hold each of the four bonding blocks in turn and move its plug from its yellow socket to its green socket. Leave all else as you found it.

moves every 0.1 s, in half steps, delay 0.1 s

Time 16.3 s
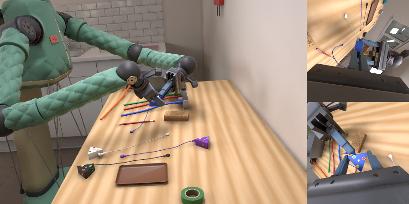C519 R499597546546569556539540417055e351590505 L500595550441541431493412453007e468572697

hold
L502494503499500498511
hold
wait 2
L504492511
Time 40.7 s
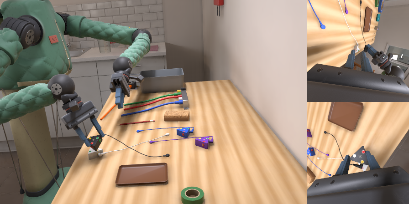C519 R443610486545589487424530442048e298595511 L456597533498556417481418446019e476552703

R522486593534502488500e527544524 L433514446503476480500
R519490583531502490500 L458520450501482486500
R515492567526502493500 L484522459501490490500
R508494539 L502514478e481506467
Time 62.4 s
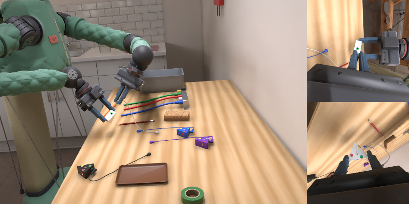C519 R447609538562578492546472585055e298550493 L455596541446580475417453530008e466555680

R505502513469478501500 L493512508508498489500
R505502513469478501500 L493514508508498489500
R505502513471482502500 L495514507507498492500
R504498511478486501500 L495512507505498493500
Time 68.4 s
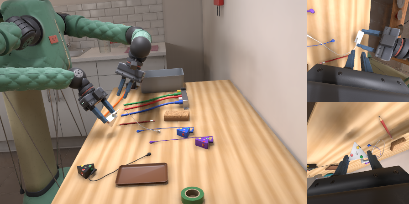C519 R448610535559577477551486585055e307540489 L459591547455588482412460523019e470545683

R493498479519530496500
R490498478520532498500
R490496478521532497500 L499496503
R490498478520532495500
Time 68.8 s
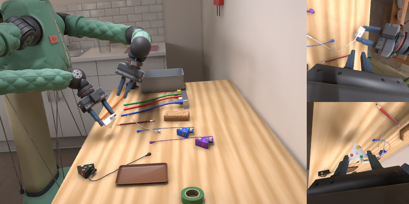C519 R446611530555580476568474568055e304545490 L459591547455588482411460523019e470545683

R491500480519532496500
R491498480520532498500e498508501
R493498479521532497500
R490500478521532497500
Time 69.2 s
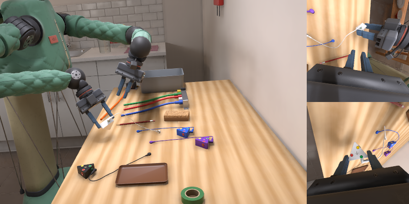C519 R445611525551582476581463546055e301551492 L459591546455588482412460523019e470544683

R490498478520532495500
R491496480520532495500
R491500480520532495500
R491500480520532498500
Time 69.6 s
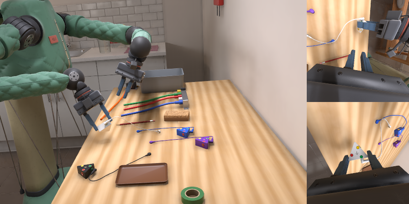C519 R443612520548585477587456520055e297558495 L459591546455588482411460523019e470544683

R491500480520532498500
R491500480520532498500
R491500480520532495500e498522508
R491498480520530495500
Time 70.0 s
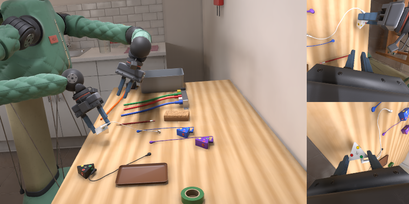C519 R442613516544587479588454492055e295564497 L459591546455588482412460523019e470545683

R489500481520530495500
R491502480521532497500
R492502482521532497500
R492500482519532496500
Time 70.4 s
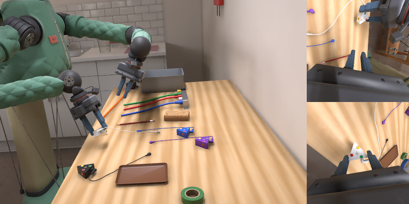C519 R440614511542589483582455465055e293571500 L459591547455588482411460523019e470545683

R490500483519532496500
R492500482520532498500
R492502482521532497500
R492504482521532497500
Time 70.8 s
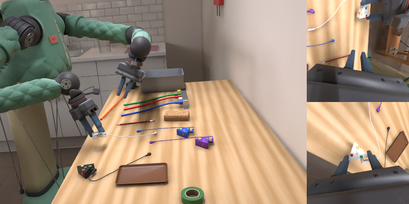C519 R439614507540591486570460441055e292577504 L459591547455588482411460523019e470545683

R490504483519532496500
R490502483520532495500
R492502482520532495500
R492504482520532498500
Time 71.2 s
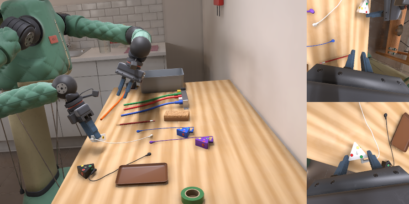C519 R437616502540591491553469421055e290585508 L459591546455588482412460523019e470545683

R493504483520532498500
R493506483521532497500
R493506483520532495500
R492506486519530496500
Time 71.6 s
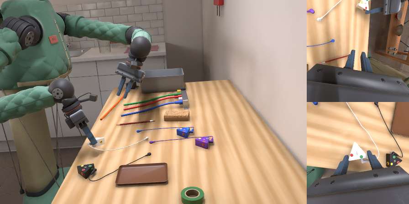C519 R436618498540592496532482407055e291591511 L459591546455588482412460523019e470545683

R492508486519532496500
R492510486521532497500
R493518488519528496500
R496524489512520498500
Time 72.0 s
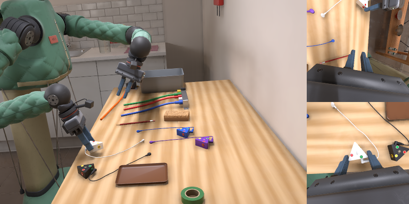C519 R435621495542591500510496401055e291598516 L459591547455588482411460523019e470545683

R496524493506512499500
R496512497
R497506499500500500512
R498500501
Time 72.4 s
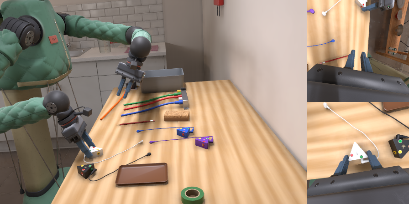C519 R434625493542591501503500400055e290602519 L459591546455588482412460523019e470545683

hold
hold
hold
hold
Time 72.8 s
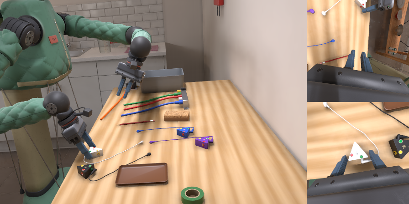C519 R434626493542591501503500400067e290602519 L459591546455588482412460523019e470545683

hold
hold
hold
L498496505
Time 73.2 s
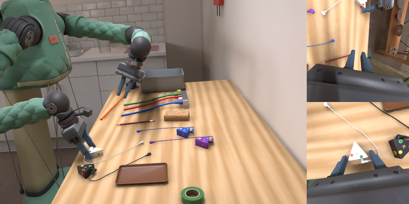C519 R434626493542591501503500400067e290602519 L459591546455588482412460523019e470545683

hold
hold
hold
hold
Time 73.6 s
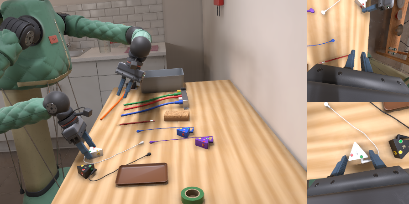C519 R434626493542591501503500400067e290602519 L459591547455588482411460523019e470545683

hold
hold
hold
R488474502 L502474503
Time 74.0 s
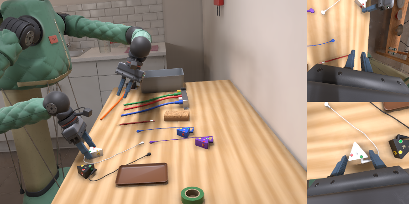C519 R434626493542591501503500400067e290602519 L459591547455588482412460523019e470545683

R476448502500500500540 L508448507499500498540
R467420502500500500540 L511428508499500498540e499464487
R464402502500500500540 L512418509500500500540e498460485
R466390501500500500540 L514414508500500500540e497460486
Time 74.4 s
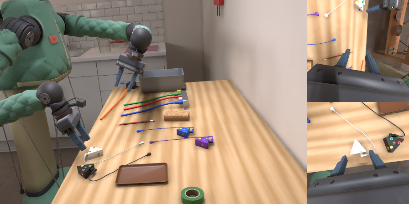C519 R429614493542591501503500400067e288600518 L461581548456588482411460523057e471540684

R473392501500500500540 L514418508500500500540e496462484
R480406502500500500531 L512430509500500500525e496466484
R485424502 L508442507e494474485
R491456500 L503468505e493488483
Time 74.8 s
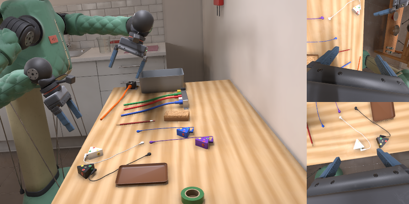C519 R424594493543590501503500400110e287595515 L465565549456588482411460523110e472531684

R497482502 L499486503e492494482
Le491504484
R499494503
hold
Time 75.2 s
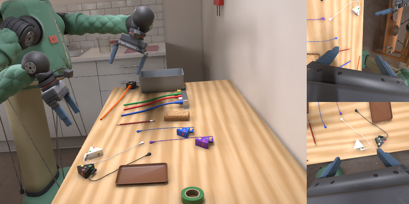C519 R424591493542591501503500400110e288594514 L465563549456588482411460523110e472529684

L497496504
hold
hold
hold
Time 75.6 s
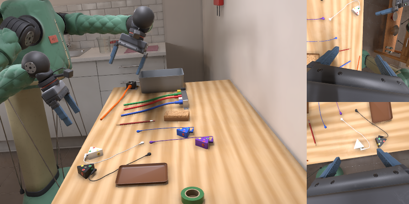C519 R424591493542591501503500400110e288593514 L465563549456588482411460523110e472529684

hold
hold
hold
hold
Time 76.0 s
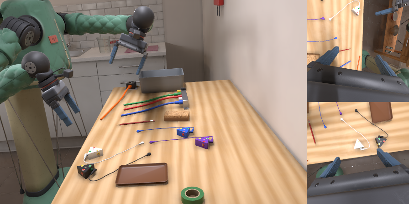C519 R424591493542591501503500400110e288593514 L465563549456588482411460523110e472529684

done
